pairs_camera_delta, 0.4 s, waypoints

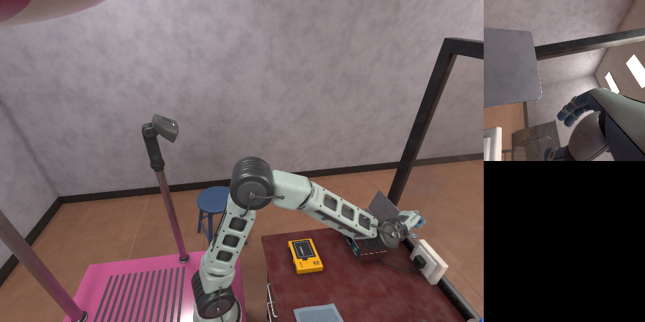R 590 228 823, 80 51 32, 41 -85 33, 38, tips 13 14 105, 20 65 106, 5 64 105, -8 34 55, -18 32 50. Camera 911, -5 -84 -54

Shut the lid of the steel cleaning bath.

position x=-3 y=-58 z=+67 rotation rx=+19.9 ry=+8.8 rz=+13.3 grip=-1 thumb thumb_x=+0 thumb_y=+0 thumb_z=+0 index index_x=+0 index_y=+0 index_z=+0 middle middle_x=+0 middle_y=+0 middle_z=+0 ring ring_x=+0 ring_y=+0 ring_z=-1 little little_x=+1 little_y=+0 little_z=-1
